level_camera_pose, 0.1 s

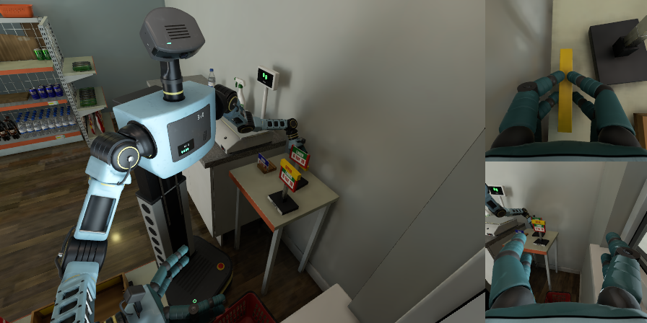R -64 471 228, 76 7 65, 65 -5 -76, 112, tips 19 -66 131, 19 66 131, -19 66 131, -19 -66 131. L 383 806 1100, 35 81 -47, -86 8 -50, 2, tips 18 9 131, 19 -10 132, -19 -15 132, -19 15 132. Base. Camera 865, 3 60 80, 100 -5 0
R484618307576507565565495424112t500500500i500500500m500500500r500500500 L596701525535581453414508450002t500500500i500500500m500500500r500500500 B500500500

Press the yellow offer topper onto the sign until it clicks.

L596700525535581452413508450000t499486493i500522488m500522490r500478490
